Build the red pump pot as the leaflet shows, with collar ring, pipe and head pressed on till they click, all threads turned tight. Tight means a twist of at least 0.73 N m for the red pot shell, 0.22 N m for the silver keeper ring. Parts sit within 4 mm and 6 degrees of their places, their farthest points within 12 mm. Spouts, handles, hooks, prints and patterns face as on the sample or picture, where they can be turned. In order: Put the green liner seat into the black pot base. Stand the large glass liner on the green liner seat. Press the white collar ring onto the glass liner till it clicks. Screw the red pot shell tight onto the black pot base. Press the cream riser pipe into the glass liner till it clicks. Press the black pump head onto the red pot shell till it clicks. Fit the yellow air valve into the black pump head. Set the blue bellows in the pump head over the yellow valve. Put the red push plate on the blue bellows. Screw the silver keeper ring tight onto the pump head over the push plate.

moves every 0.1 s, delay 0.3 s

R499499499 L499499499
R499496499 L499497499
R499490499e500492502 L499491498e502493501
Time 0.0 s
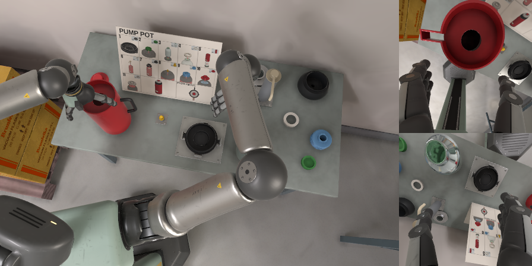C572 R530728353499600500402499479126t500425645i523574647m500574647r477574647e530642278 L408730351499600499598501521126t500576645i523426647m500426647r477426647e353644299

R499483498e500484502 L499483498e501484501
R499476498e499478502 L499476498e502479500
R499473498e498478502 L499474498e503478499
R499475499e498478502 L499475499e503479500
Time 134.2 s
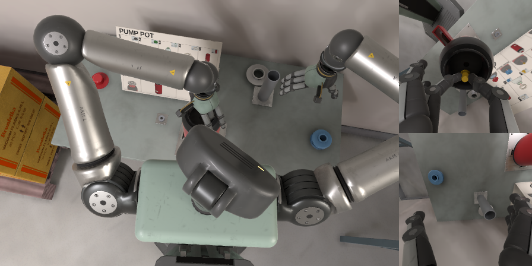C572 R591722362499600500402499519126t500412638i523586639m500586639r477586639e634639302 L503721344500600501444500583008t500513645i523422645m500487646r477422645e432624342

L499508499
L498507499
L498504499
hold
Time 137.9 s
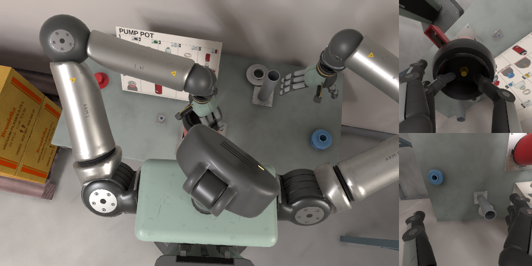C572 R591722362499600500402500519126t500412638i523586639m500586639r477586639e634639302 L502726344500600500443500582042t500527646i523421645m500468647r477421645e433627344

L499489500t500492498i500499500m500509497r500499500
L499495500t500498500i500499499m500502500r500499499
Lt500498500m500504500
Lt500499500m500500501
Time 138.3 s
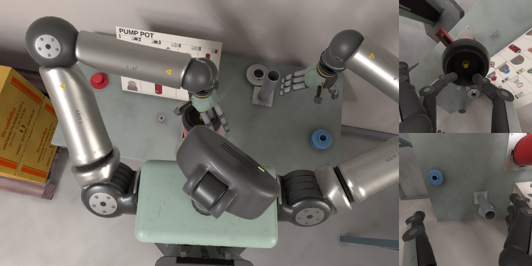C572 R591722361499600500402499519126t500412638i523586639m500586639r477586639e634639302 L502716344500600500443500582028t500522645i523398630m500476647r477398630e430621339

Lt500494499i500502502m500508498r500502502
Lt500501500i500499500m500502500r500499500
Lt500498499i500500501m500504499r500500501
L498500499t500503500i500499499m500498501r500499499
hold
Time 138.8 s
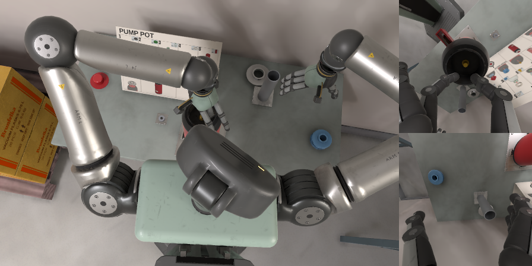C572 R591722361499600500402499519126t500412638i523586639m500586639r477586639e634639302 L502716344500600500443500582020t500518645i523398629m500481646r477398629e430621338

Lt500502501i500499499
Li500497497
hold
hold
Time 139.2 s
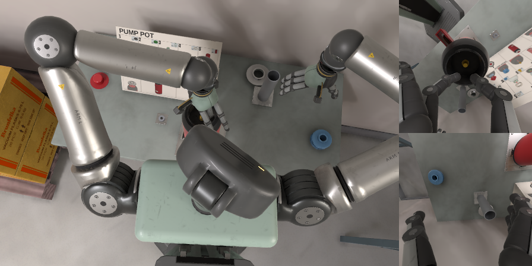C572 R591722362499600500402499519126t500412638i523586639m500586639r477586639e634639302 L502716344500600500443500582019t500519644i523399631m500483646r477398629e430621338

Rt500502501i500503499m500498501r500503499
Rt500506504i500508496m500494504r500508496
Rt500509506i500512493m500491506r500512493
Rt500510506i500513491m500490506r500513491
hold
Rt500505503
hold
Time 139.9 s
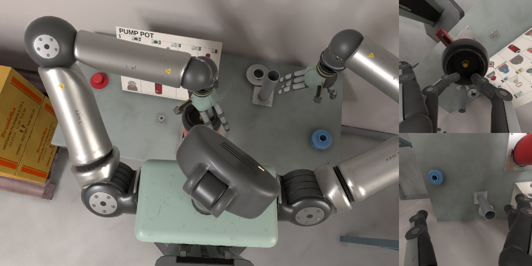C572 R591722362499600500402499519126t500418641i523595635m500580643r477596634e634639302 L502716344500600500443500582020t500520645i523400631m500482646r477397629e430621338

hold
R502503498t500503500m500497500 L495500500
R505508496t500506500m500494500 L490500502
R510515493t500509500m500491500e506508496 L482499505500498500500
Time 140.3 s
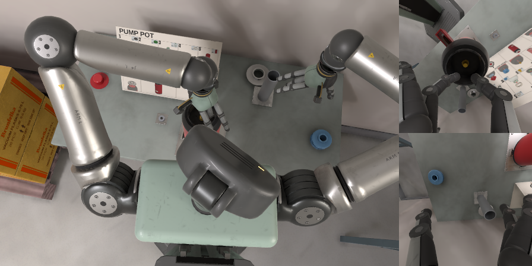C572 R591722362499600500402499519126t500423645i523602629m500575646r477602629e634639302 L502716344500600500443500582020t500520645i523400631m500482646r477397629e430621338

R515522490t500510500m500490500 L475499508500495500500
R520530488t500511500m500490500 L467500510501492500500
R524537486t500509500m500490500 L460500512501490500500
R527540484t500507500m500489500 L455500514500487500500e462508487
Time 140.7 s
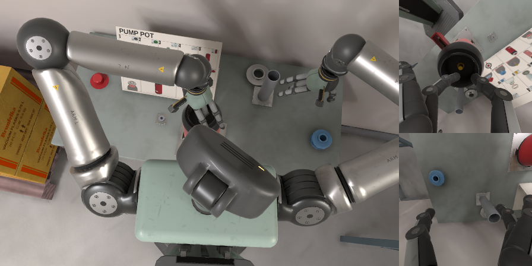C572 R595727360500600500402500519118t500431645i523602629m500566647r477602629e636641301 L497716346500600500442500581020t500520645i523400631m500482646r477397629e426621338

R528542483t500506499m500489500 L452501516500484500500e462510485
R528544484500499499500t500506499m500489500e515539483 L451502516500482500500e464511484
R528544484t500507499m500489500e513544483 L451502516500481500500e469505479
R529544484t500508500m500488500e510540481 L452503516500481501500e472504479
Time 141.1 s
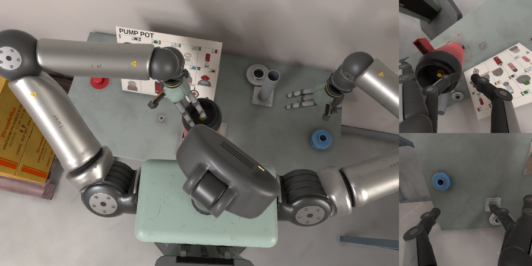C572 R606744354499600500402499519095t500441646i523602629m500554647r477602629e643653294 L479716352500600500429500570020t500520645i523400631m500482646r477397629e411624334

R528543484t500509500m500489500e507532481 L452503516501482501500e473510483
R526542484t500509500m500495500e504526483 L451504516500482500500e473515486
R524540486t500509500m500496500e503520486 L451505516500483500500e475516487
R519534489t500509500e501512492 L454506515500486501500e480515489
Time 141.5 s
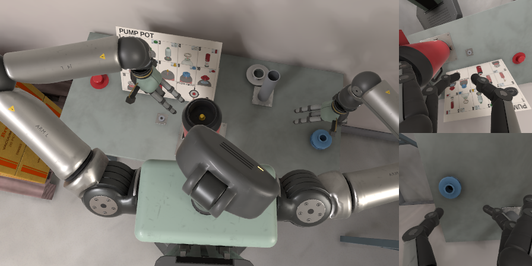C572 R619764348499600500402500519074t500448645i523602629m500540647r477602629e649671286 L458718359500600500412500547020t500520645i523400631m500482646r477397629e395628325

R514528491500500500500t500509500e500508496 L458506514501488501500e484513490
R508519495t500503500m500493499 L466505512501491501500
R504513496t500512498i500497503m500479495r500496503 L473504509501495501500
R501506499t500502500i500501500m500501500r500501500 L481503505500498500500
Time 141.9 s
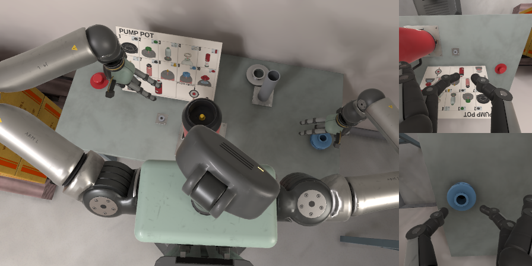C572 R629781343500600500402500519060t500458645i523602629m500535647r477602629e650680279 L438720366501600500403501525020t500520645i523400631m500482646r477397629e384635318

Rt500502500 L487501503500499500500
hold
hold
L500499499
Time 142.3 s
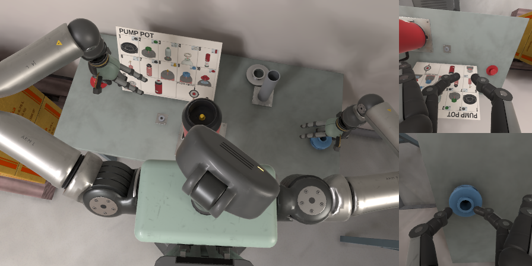C572 R631786342499600500402500519041t500465644i523602630m500523644r477601631e650681279 L428722369501600500402501519020t500520645i523400631m500482646r477397629e379639315

hold
hold
hold
R499502500
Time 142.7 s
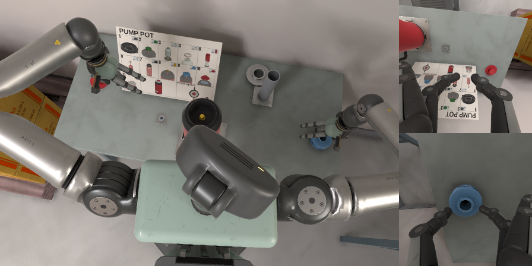C572 R631786342499600500402500519053t500464645i523601630m500534646r477603629e650681279 L427722370500600500402500518020t500520645i523400631m500482646r477397629e379640315

R500506502
R500511502500500499500
R500513501
R500511500
R500508498
R499504499
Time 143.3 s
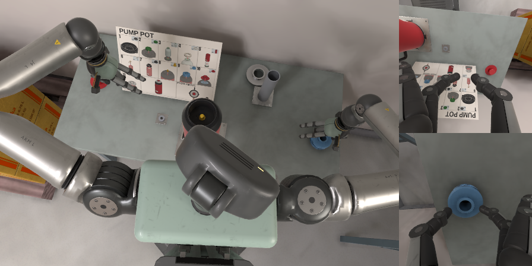C572 R631789343500600500402500519053t500464645i523601630m500534646r477603629e650681281 L427722370500600500402500518020t500520645i523400631m500482646r477397629e379640315

hold
hold
Rm500501501
Rt500502500m500499501
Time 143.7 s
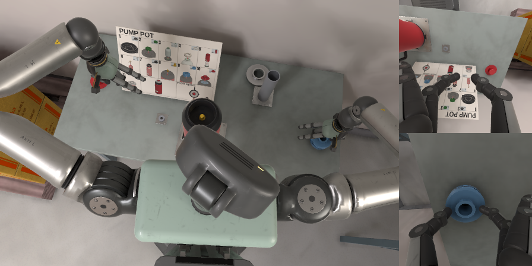C572 R631792343500600500402500519052t500464645i523601630m500534646r477603629e649681283 L427722370500600500402500518020t500520645i523400631m500482646r477397629e379640315

Rt500505500m500496501
Rt500508500m500492500
Rt500511500m500489500
Rt500502500i500501499m500496500r500499501
Rt500504499i500499501m500494499r500496504
Rt500506498i500495504m500491497r500494505
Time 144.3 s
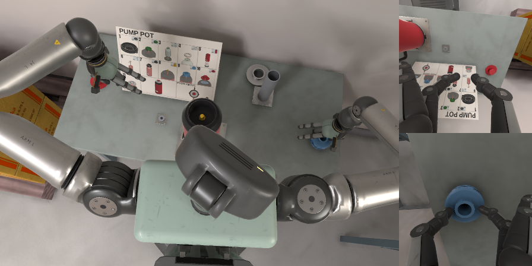C572 R631792343500600500402500519047t500468645i523601630m500532646r477603629e649682283 L427722370500600500402500518020t500520645i523400631m500482646r477397629e379640315

Ri500493506r500494505
Rt500509498i500493506m500489497r500494505
Ri500494505m500489498r500494505
Ri500495504r500494505
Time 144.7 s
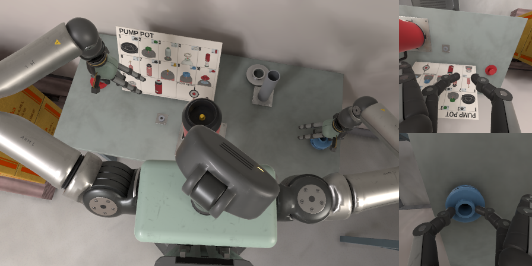C572 R631792343500600500402500519036t500472645i523599632m500525646r477600632e649682283 L427722370500600500402500518020t500520645i523400631m500482646r477397629e379640315

Rr500494504
hold
R500499499i500499501r500497502
R500495499r500496502
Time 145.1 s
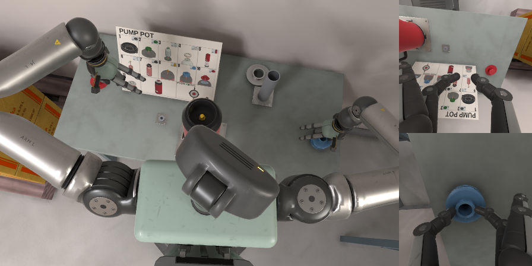C572 R631792343500600500402500519034t500473644i523592638m500525646r477593637e649682283 L427722370500600500402500518020t500520645i523400631m500482646r477397629e379640315

R498490499
R493483499
R488477499m500488497r500496502
R479470501
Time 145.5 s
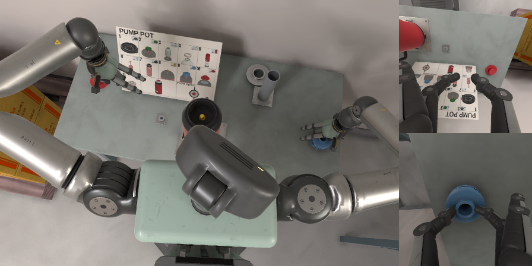C572 R631792343500600500402500519034t500473644i523589640m500525646r477588641e650681283 L427722370500600500402500518020t500520645i523400631m500482646r477397629e379640315

R472466501r500495502
R466464502 L499500499
R462463502r500497501
R460462502500500500500r500498501
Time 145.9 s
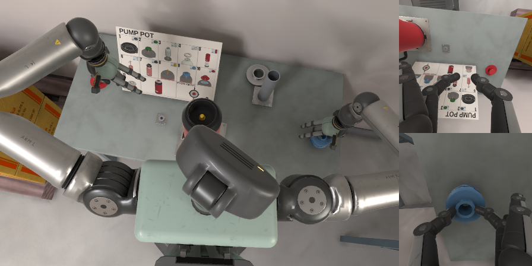C572 R626782343500600500402500519034t500473644i523589640m500525646r477583643e650680281 L427722370500600500402500518020t500520645i523400631m500482646r477397629e379640315

R459463502
R459464502e493479527
R459464502e491473529
R460464501e487465529
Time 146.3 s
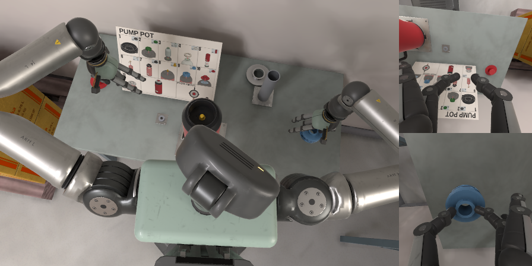C572 R610767344501600500402500519034t500473644i523589640m500525646r477579644e649677286 L427722370500600500402500518020t500520645i523400631m500482646r477397629e379640315

R458465502e483458530
R458466502e479452527
R458465502500501501500e475454524
R458466501e473459522
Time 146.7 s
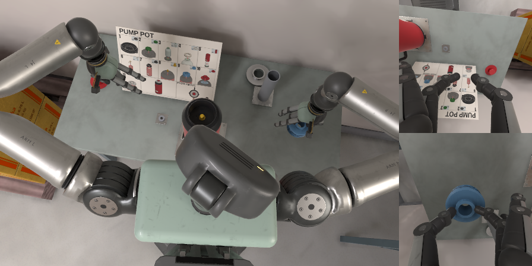C572 R592751345501600500402501518034t500473644i523589640m500525646r477578645e645666297 L427722370500600500402500518020t500520645i523400631m500482646r477397629e379640315

R457466501e470458519
R457467501e467461517
R456468501e468468516
R455469501e467473517
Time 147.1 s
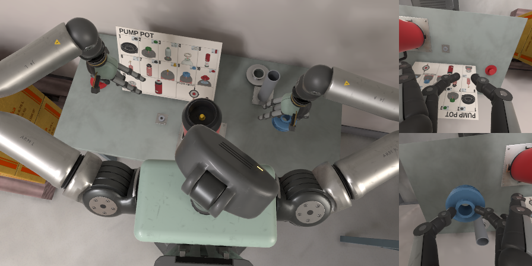C572 R576738345501600500402501519034t500473644i523589640m500525646r477578645e634646308 L427722370500600500402500518020t500520645i523400631m500482646r477397629e379640315

R456470501e466475515
R455472500
R454474500501500501500
R452476500
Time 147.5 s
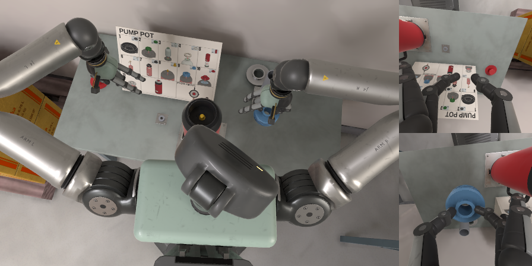C572 R555723346501600500402501519034t500473644i523589640m500525646r477578645e620631315 L427722370500600500402500518020t500520645i523400631m500482646r477397629e379640315

R451479499e458483513
R450484498e456485512
R450487498e455489512
R454491498e458493512
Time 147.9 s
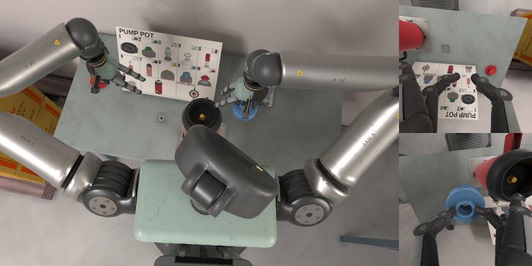C572 R534711346500600500402500519034t500473644i523589640m500525646r477578645e604622321 L427722370500600500402500518020t500520645i523400631m500482646r477397629e379640315

R459495498e462496510
R468501497
R478505498
R488508499
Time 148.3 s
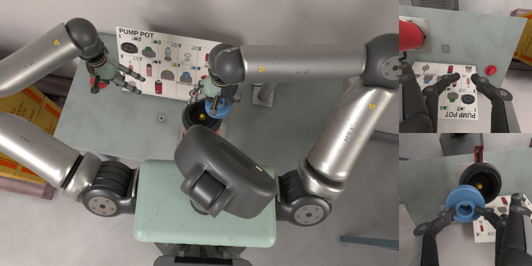C572 R513706345501600500402501519034t500473644i523589640m500525646r477578645e585616326 L426722370500600500402500518020t500520645i523400631m500482646r477397629e379640315

R496508499
R500505498
hold
hold
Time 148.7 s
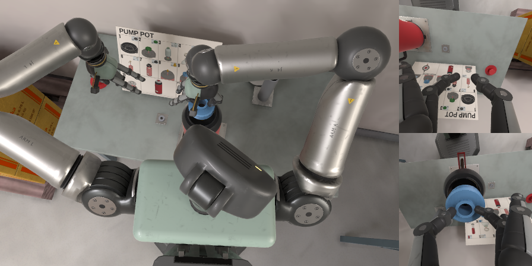C572 R501708345500600500402500519034t500473644i523589640m500525646r477578645e574616329 L426722370500600500402500518020t500520645i523400631m500482646r477397629e379640315

R501499499
hold
hold
R502499499
R503500499
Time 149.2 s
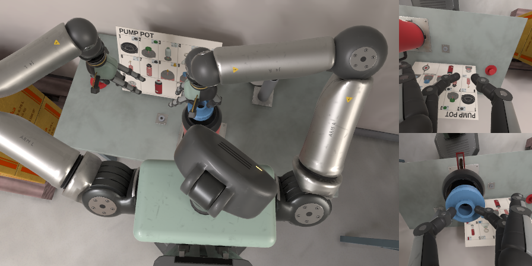C572 R501709345500600500402500519034t500473644i523589640m500525646r477578645e574617330 L426722370500600500402500518020t500520645i523400631m500482646r477397629e379640315

R503500499
hold
hold
R502502496
R503507493
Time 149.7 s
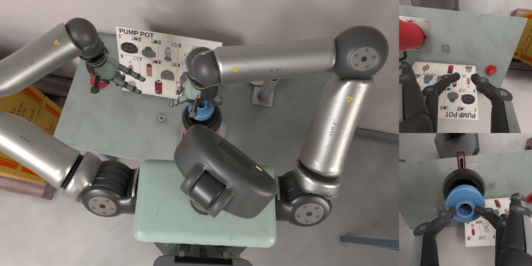C572 R502709345500600500402500519034t500473644i523589640m500525646r477578645e575617330 L426722370500600500402500518020t500520645i523400631m500482646r477397629e379640315

R503515494499500500500
R503521497
R502523498
R501522499500500501500
